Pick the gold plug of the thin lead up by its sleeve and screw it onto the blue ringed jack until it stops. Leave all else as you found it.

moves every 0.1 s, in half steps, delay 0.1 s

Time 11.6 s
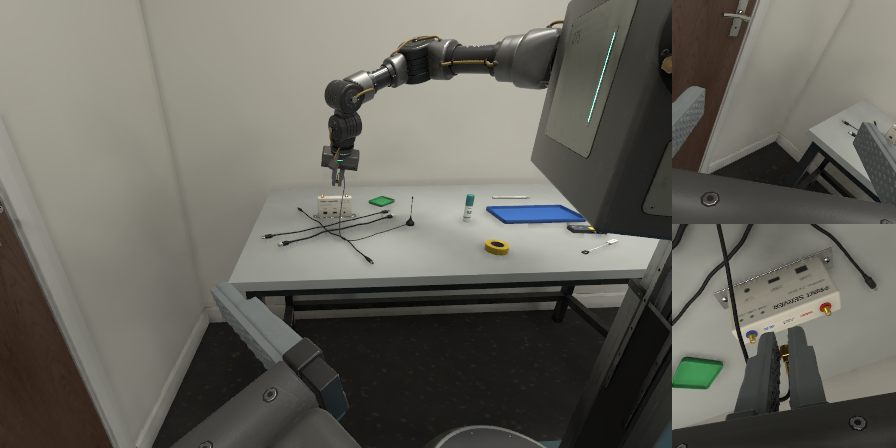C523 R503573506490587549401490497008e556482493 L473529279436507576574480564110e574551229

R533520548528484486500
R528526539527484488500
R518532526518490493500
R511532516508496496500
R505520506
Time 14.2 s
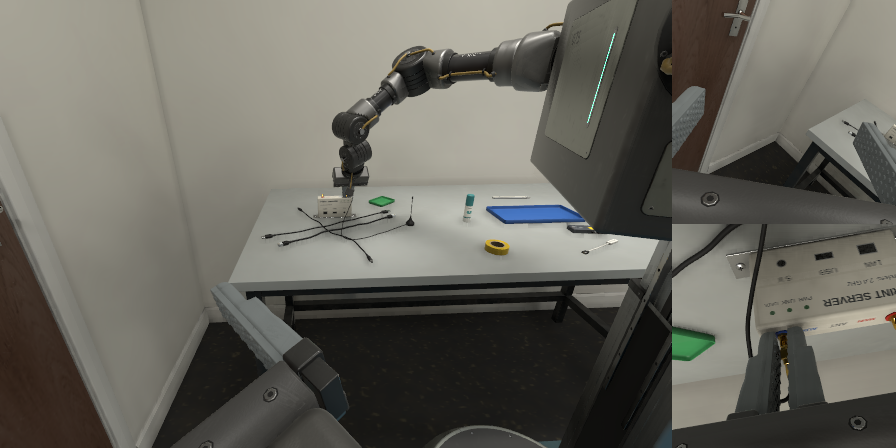C523 R509586515490578562401500485008e554490492 L473529279436507576574480564110e574551229

R500500500500514500500
R500502500500526500500
R498502499500532500500
R498500499501532498500
R500500500500532500500
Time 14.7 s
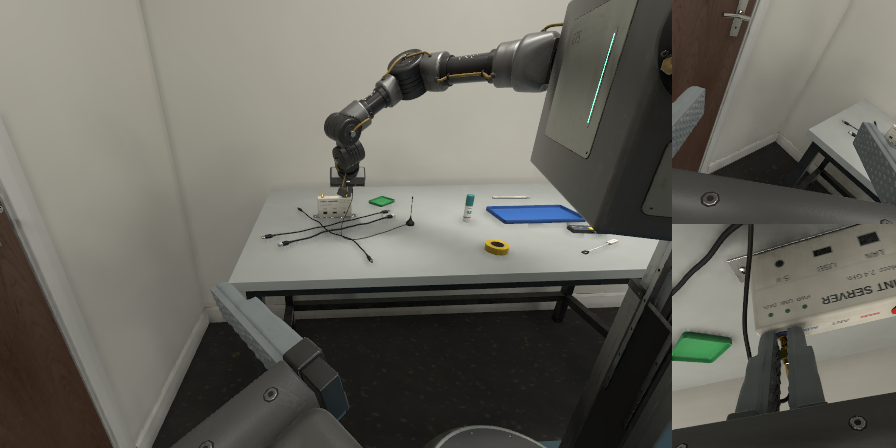C523 R509586515503578563400500505008e549493487 L473529279436507576574480564110e574551229

R500500500500532500500
R499500502500532500500
R499498502503528500500
R500496500502518501500
R500492500
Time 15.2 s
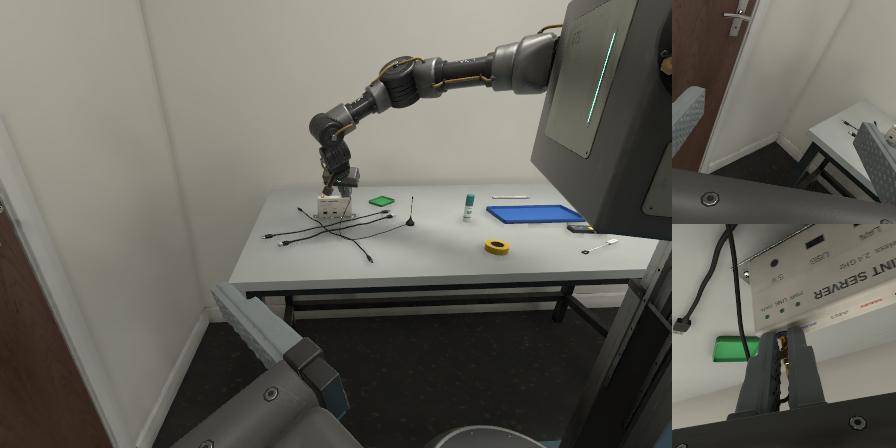C523 R508586515518578560405499530008e543497479 L473529279436507576574480564110e574551229

R500494500500502500500e496490495
R502496501
hold
R500500500
hold
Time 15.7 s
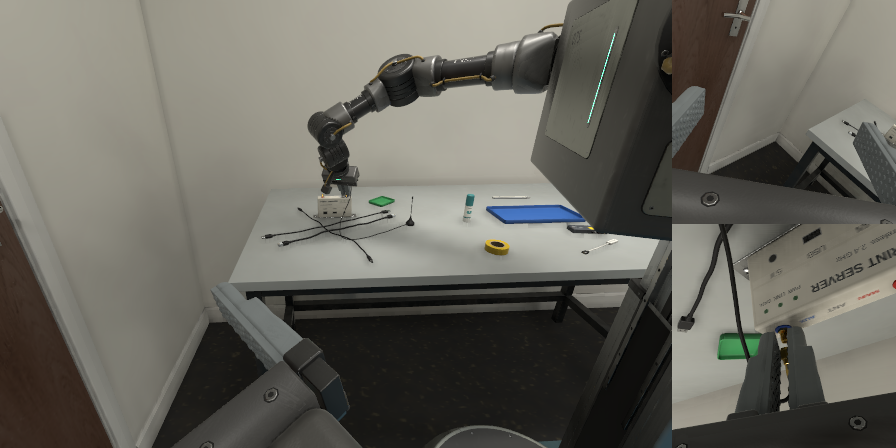C523 R509585515519578560405499531008e543496479 L473529279436507576574480564110e574551229

hold
hold
R496486495497500500500
R490474487496502502500
R483468477488504509500e502462507
R477474465482508514500e507458510 Le502500501
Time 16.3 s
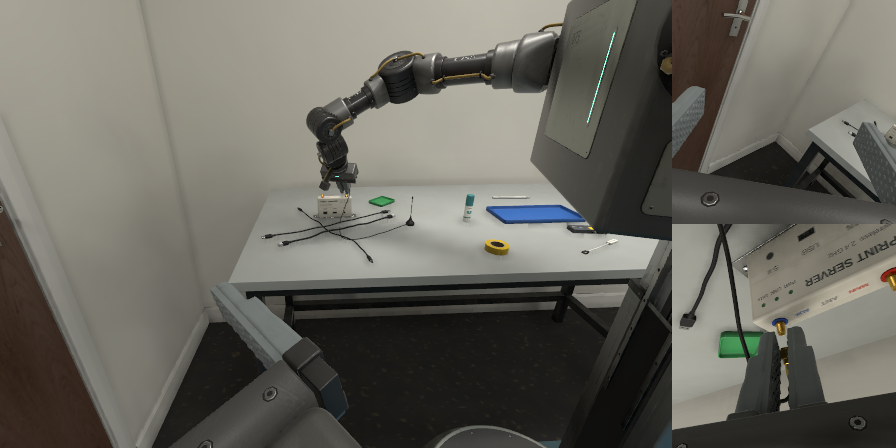C523 R507582513518579558405499531008e543494479 L473529279436507576574481564110e574551229

R471478455475512519500e511462516
R466484446473512522500
R461486442470512522500
R461490440470512522500
R460492437470514522500
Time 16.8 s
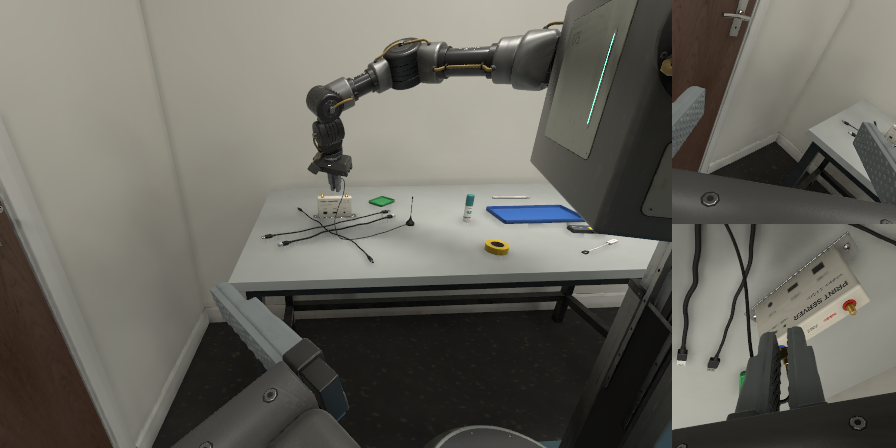C523 R498577499506593535410490543008e546485483 L473529279436507576574480564110e574552229

R460494437472514524500
R459498436470512522500
R459502436470512522500
R457504434470512522500
R457506434473512522500
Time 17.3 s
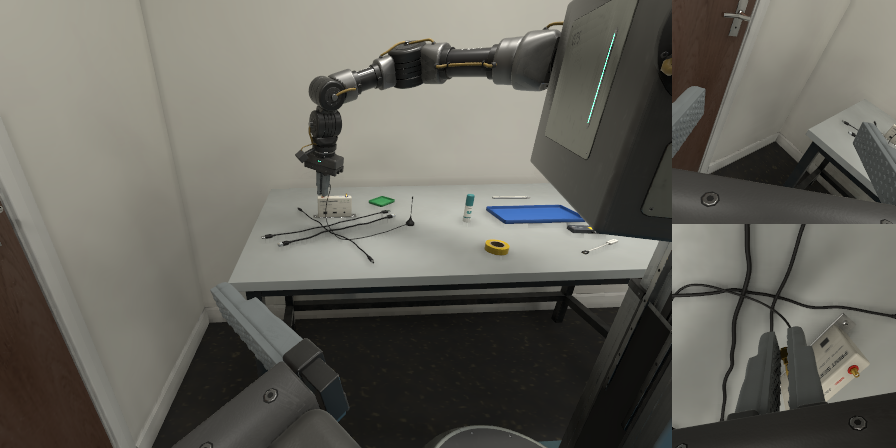C523 R487576482490599511419485556008e549487487 L473529279436507576574480564110e574552229

R457506434472512524500
R457508434470512522500
R460510434470512522500
R459512436470514522500
R459514436472514524500
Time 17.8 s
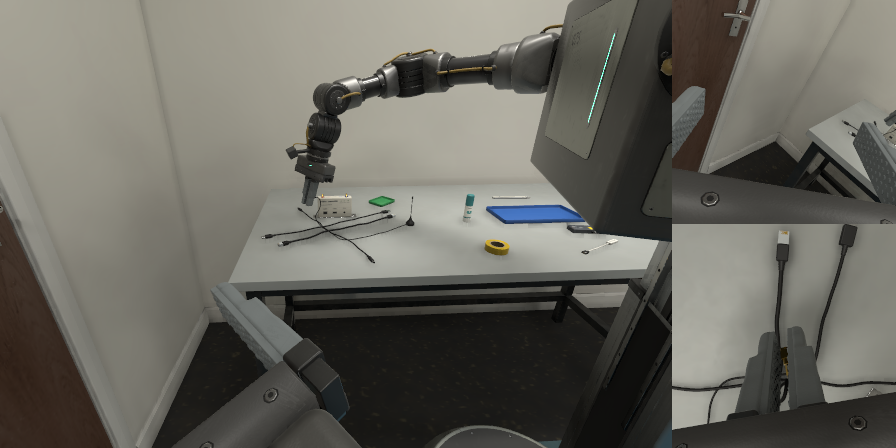C523 R476578466471595489429486568008e552494490 L473529279436507576574480564110e574552229

R457518434472512524500
R459522436472512524500
R460524434469512524500
R459528436469514524500
R458532437472514524500
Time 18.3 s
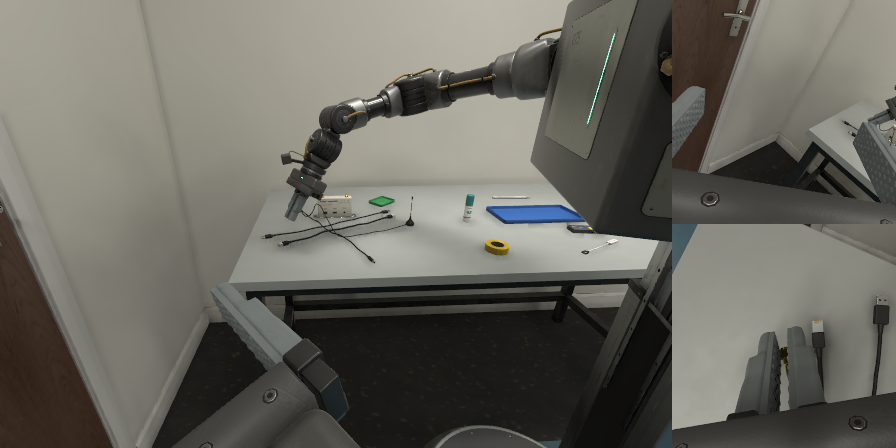C523 R465584449450582471439491579008e555508490 L473529279436507576574480564110e574551229

R456540436472512524500
R456546436472512524500
R457554444476512522500
R463558454481510518500
R470554464489506511500
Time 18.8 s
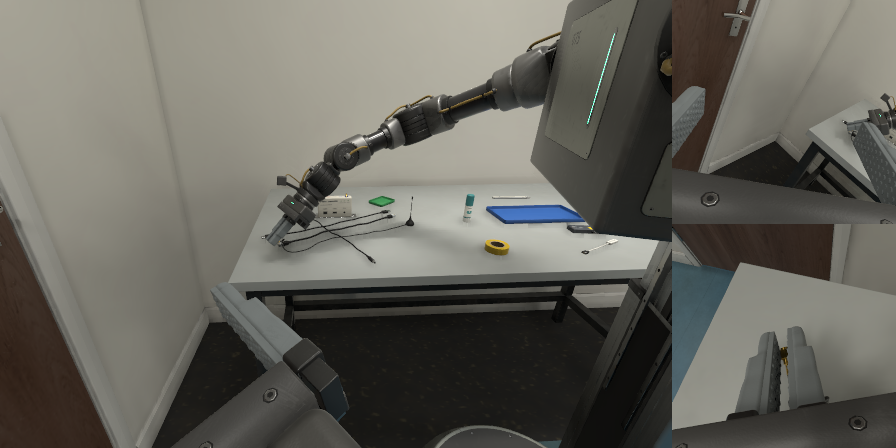C523 R454595435434564461449500586008e555527481 L473529279436507576574480564110e574551229

R478546476
R485534483
R492524491
R496516495
R498510499500500500513
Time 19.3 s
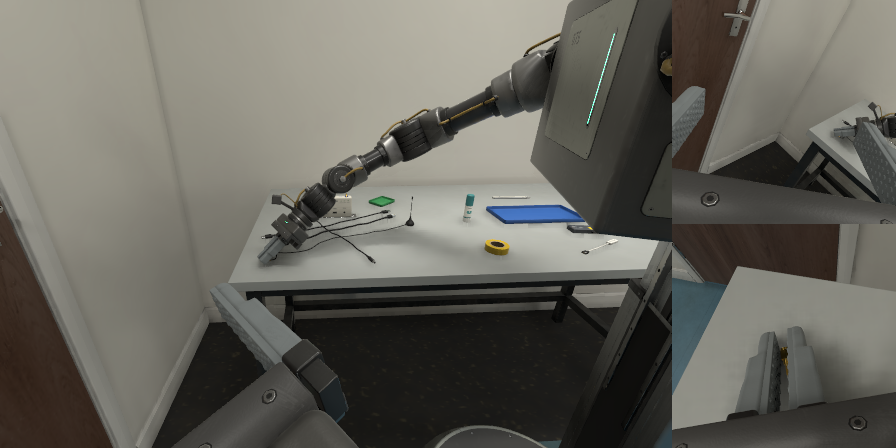C523 R450603431432561460450500586008e552533474 L473529279436507576574480564110e574551229

R497504500
hold
hold
hold
hold
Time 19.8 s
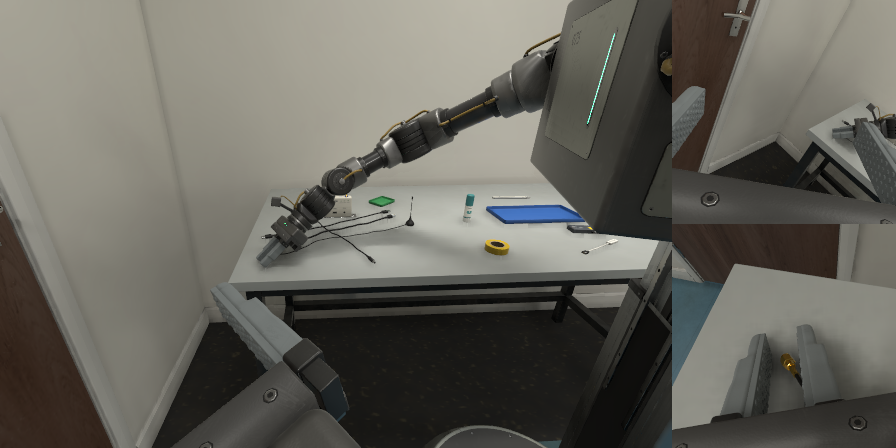C523 R450604431432561460450500586021e552533473 L473529279436507576574480564110e574552229

hold
hold
hold
hold
hold
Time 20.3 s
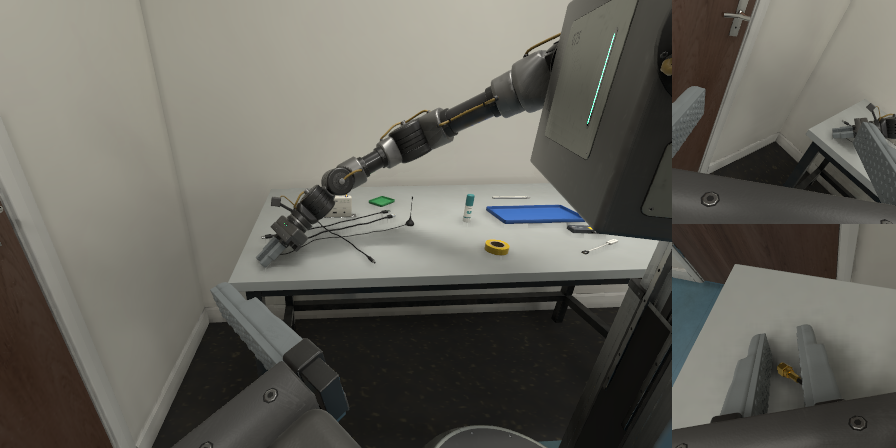C523 R450604431432561460450500586021e552533473 L473529279436507576574480564110e574552229

hold
hold
hold
hold
hold
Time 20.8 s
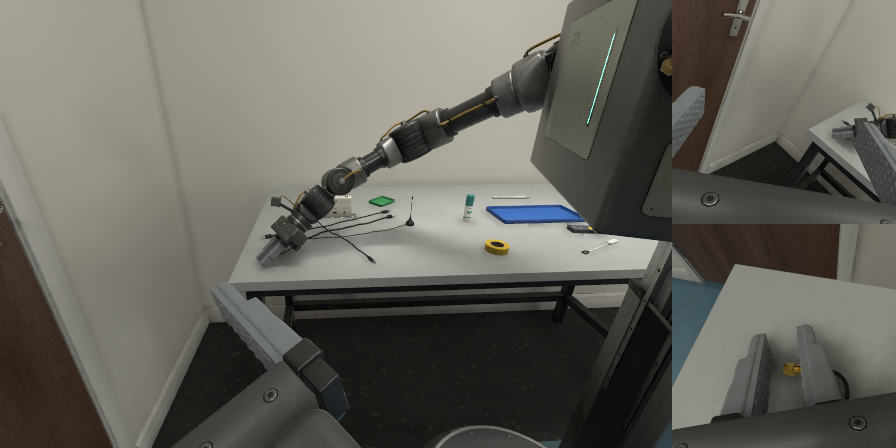C523 R450604431432561460450500586021e552533473 L473529279436507576574480564110e574552229

hold
hold
hold
hold
R503500500500486500503
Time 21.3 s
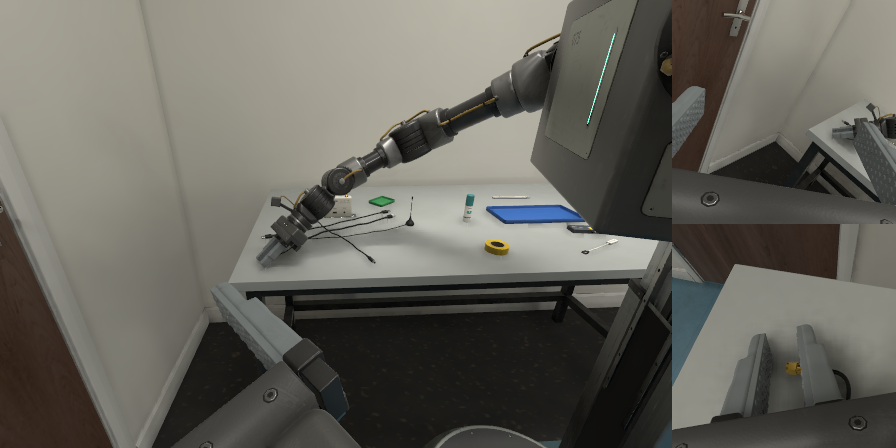C523 R450604431432561460450500586021e552533473 L473529279436507576574480564110e574552229

R503498500500472500500
R504498501500464500500
R507500500501464498500
R508498503500466500500
R508498503500468500500
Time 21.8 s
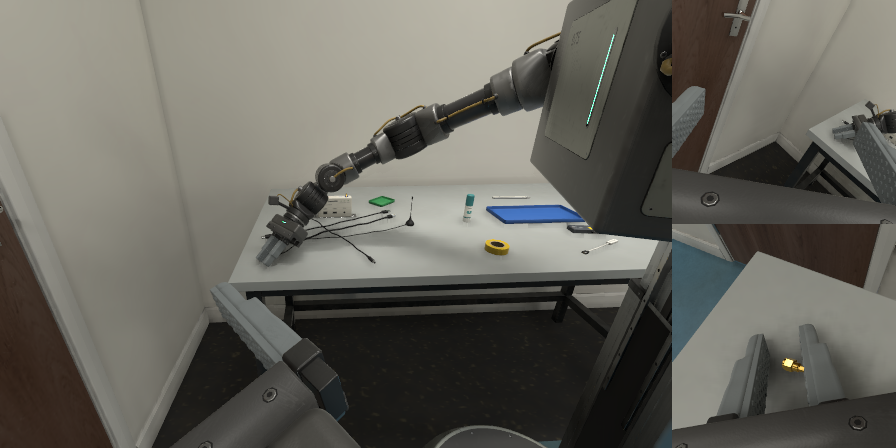C523 R451604431444562445430500571024e547530470 L473529279436507576574480564110e574552229

R508500506500478500500
R506502502500486500500
hold
hold
hold
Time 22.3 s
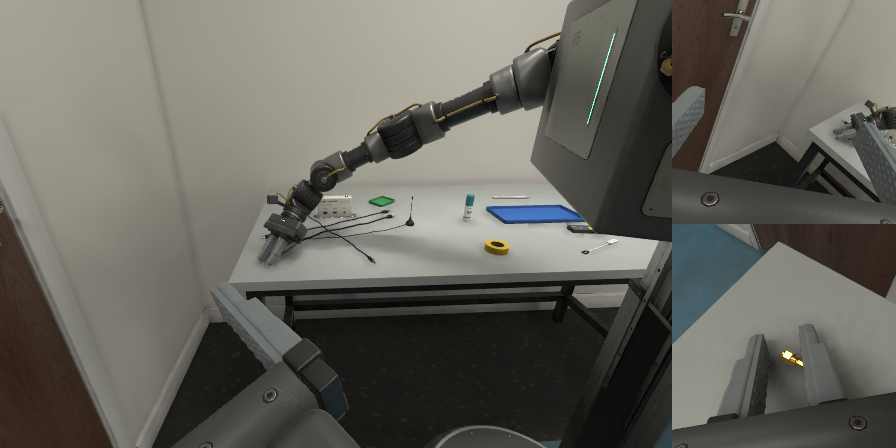C523 R452604431452561437420500560024e543528463 L473529279436507576574480564110e574552229

R502500504
R502500507501500498500
R503500510
R500500510
R495500509
R491500505
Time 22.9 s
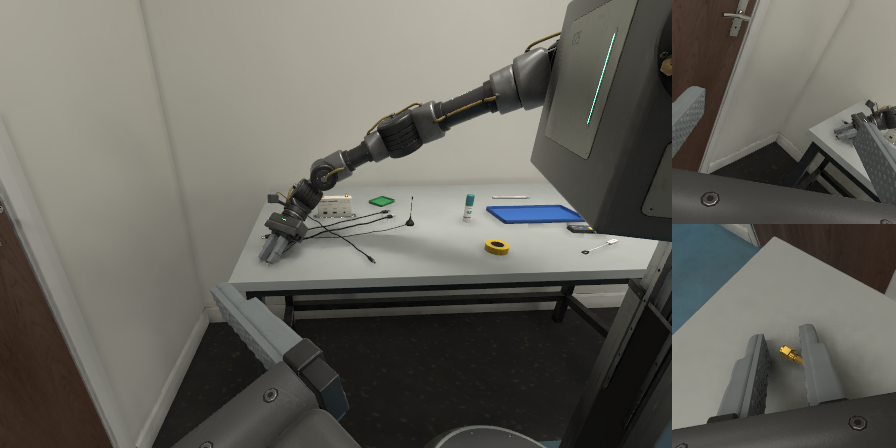C523 R453604433453562437420500560024e543528464 L473529279436507576574480564110e574552229

R489500501
R489500501
R493500500
R494500501
R497500500
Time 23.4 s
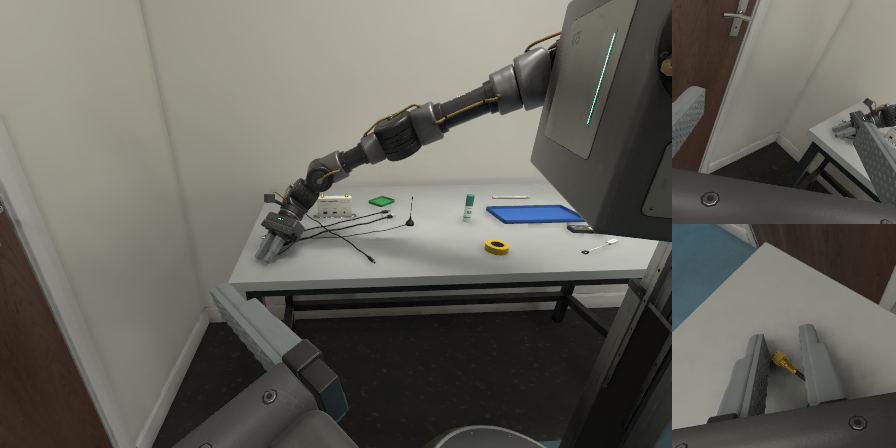C523 R450604434453562437420500560024e540528458 L473529279436507576574480564110e574552229

hold
hold
R500500500500500500477
hold
R500500500
hold
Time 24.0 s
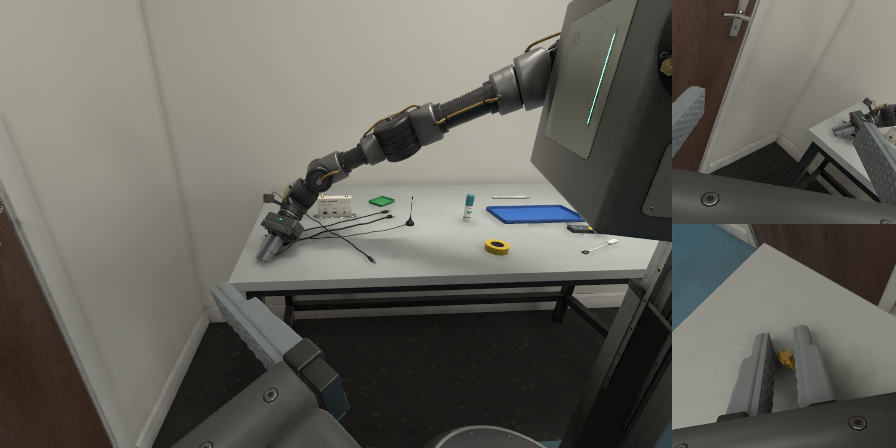C523 R450604434453562437420500560007e539528457 L473529279436507576574480564110e574552229

hold
hold
hold
hold
hold
R495502494500508500500
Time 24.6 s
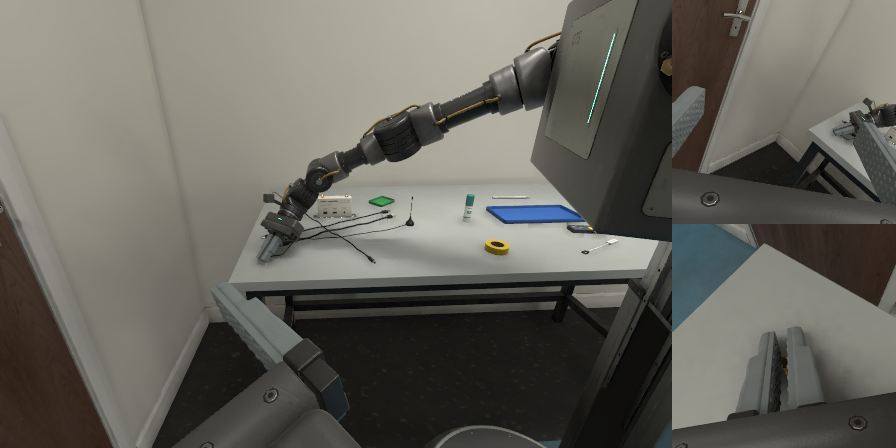C523 R450604434453562437420500560007e539528457 L473529279436507576574480564110e574552229

R488500486500516500500
R480500480499524502500
R477500477499530502500
R477498477500534500500
R480498480500532500500
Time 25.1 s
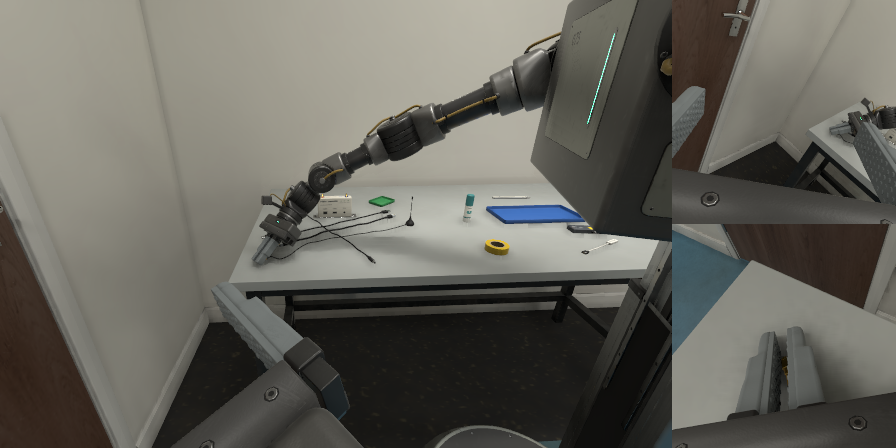C523 R446604430444562445430500572007e543529462 L473529279436507576574480564110e574552229

R482498484499526502500
R484500488499518502500
R487502490
R490500493500502500510
R494500495
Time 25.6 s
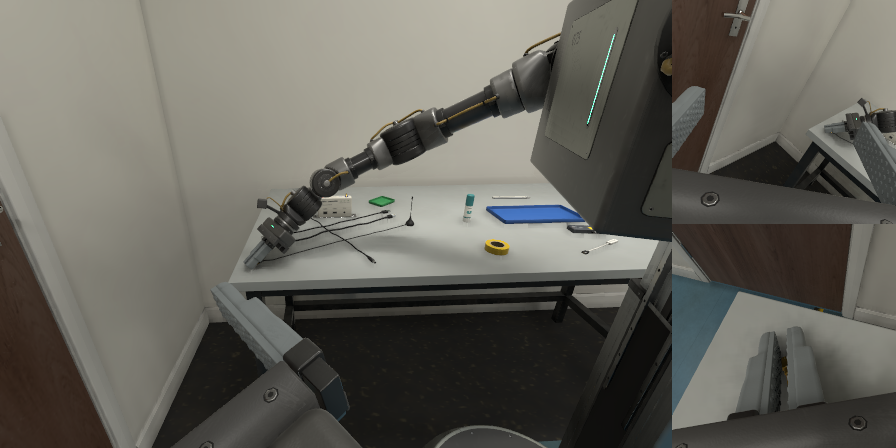C523 R442604426434561457446500584007e544532462 L473529279436507576574480564110e574552229

hold
hold
hold
hold
hold
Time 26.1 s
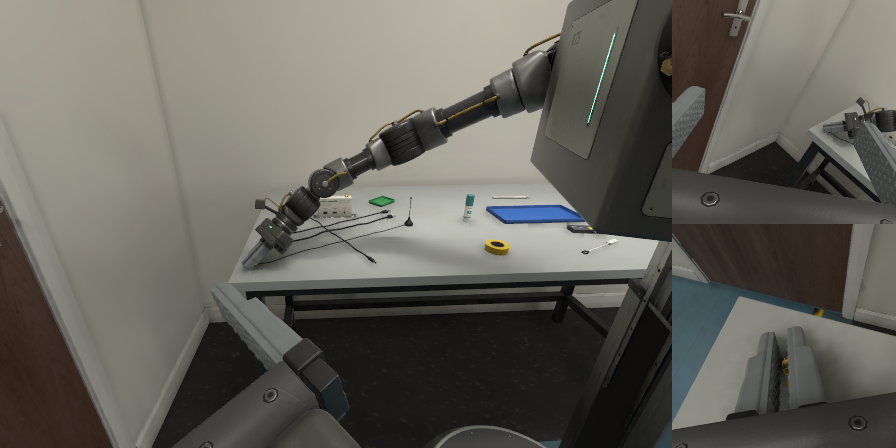C523 R441604426434561457445500584017e544532461 L473529279436507576574480564110e574552229

hold
R502498501
R506500505
R511500509
R513500510
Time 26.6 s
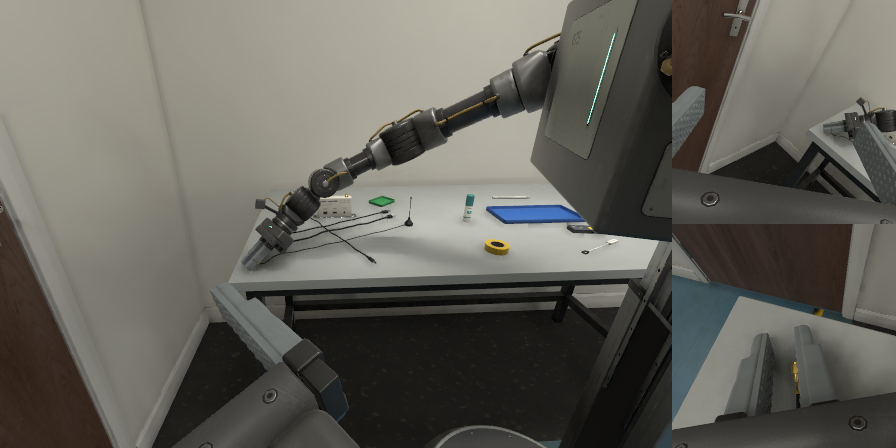C523 R442604426434561457445500584017e544532462 L473529279436507576574480564110e574552229

R510500507
R506500502
hold
hold
hold
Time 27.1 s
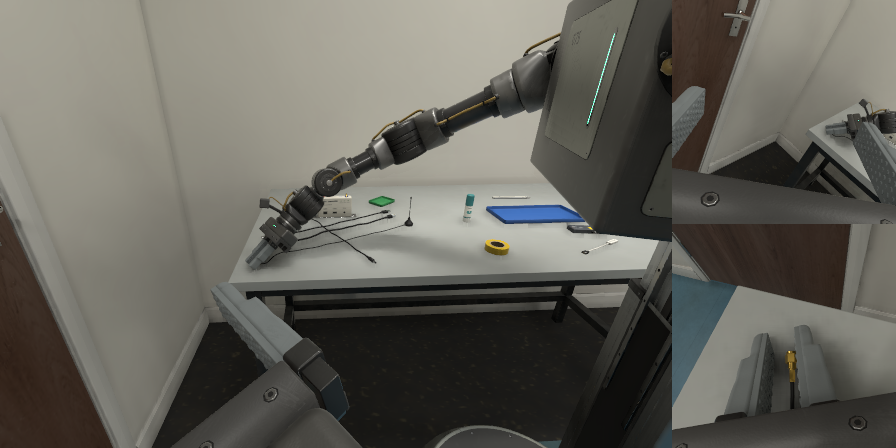C523 R444604427434561457446500584017e546532465 L473529279436507576574480564110e574552229

R502500504500506500500
R503500510500514500500
R507500510500516500500
R508500506500512500500
R505500504e512510507
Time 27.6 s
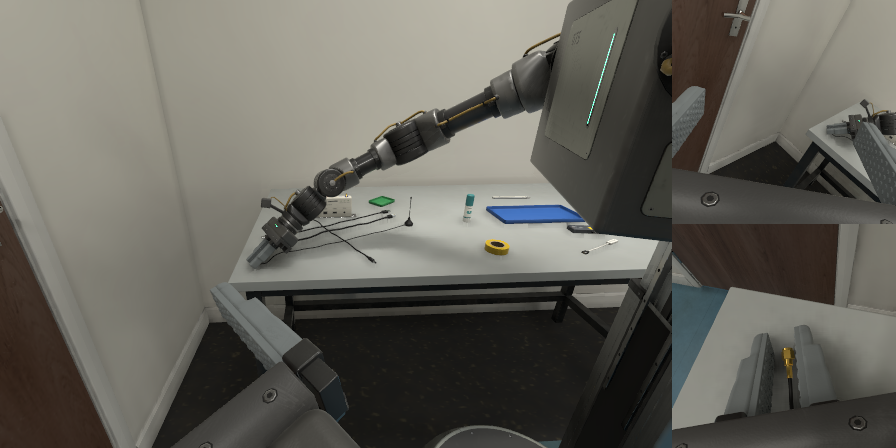C523 R445604429431562463453500588017e549534468 L473529279436507576574480564110e574552229

R502500501
hold
R500500500500500500483
hold
hold
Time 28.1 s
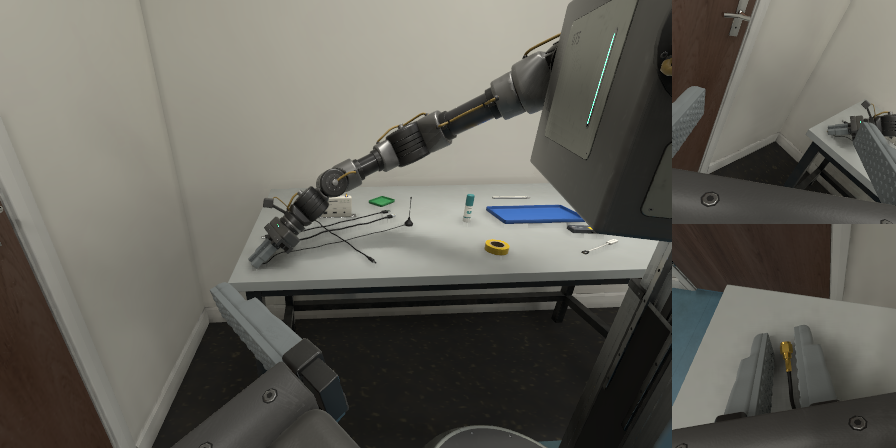C523 R445604429430562464454500589012e549535468 L473529279436507576574480564110e574552229

hold
hold
hold
R506482505
R513464510503500500500
R521444521508496496500
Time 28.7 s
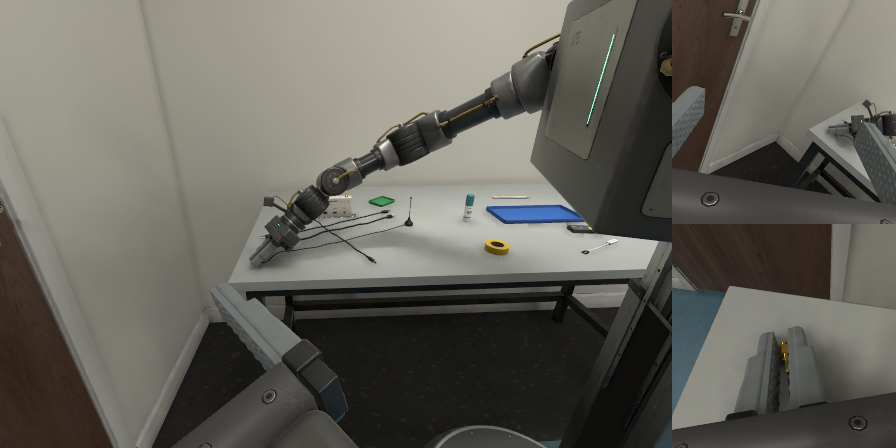C523 R446601430430562464454500589008e550533471 L473529279436507576574480564110e574552229

R530436530516488492500
R537436544524484488500
R542442550529480485500
R543450556531480483500
R545456560531478483500
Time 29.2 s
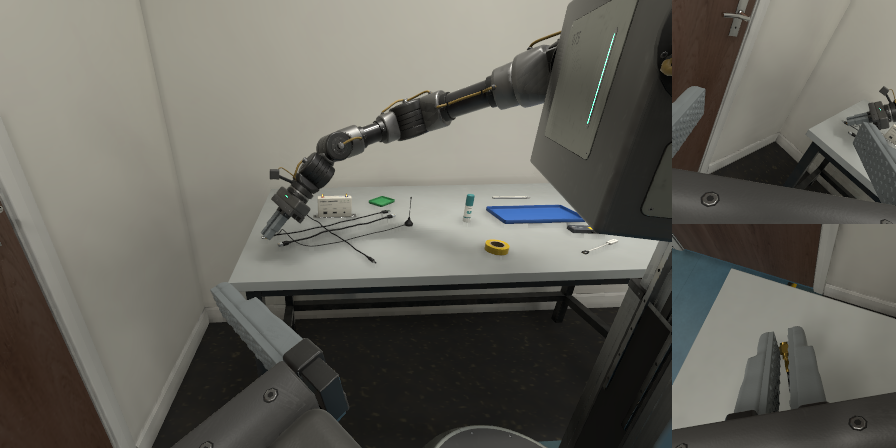C523 R455586440441575470442487581008e552517484 L473529279436507576574480564110e574552229

R545464563532478482500
R547470564532478482500
R546472565533480483500
R546476565532480484500
R547480567532480484500
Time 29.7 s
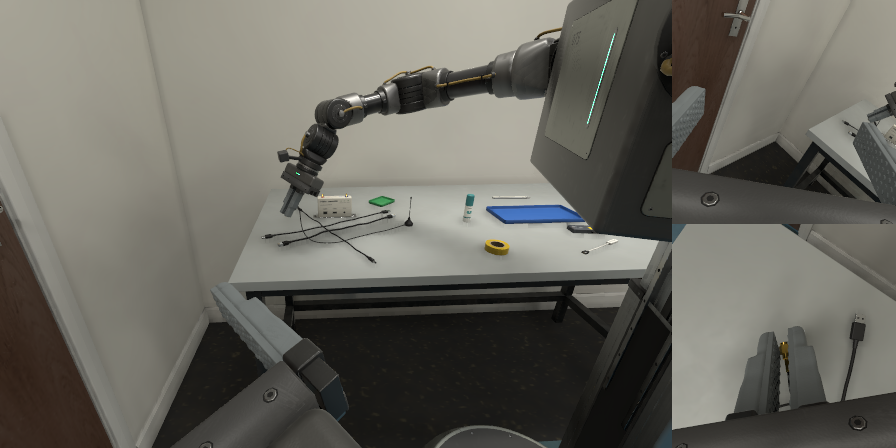C523 R466579455455587482428477566008e552503489 L473529279436507576574480564110e574552229

R547484567531478483500
R547484567532478482500
R547486567533480483500
R547488567532480484500
R549492568532480484500
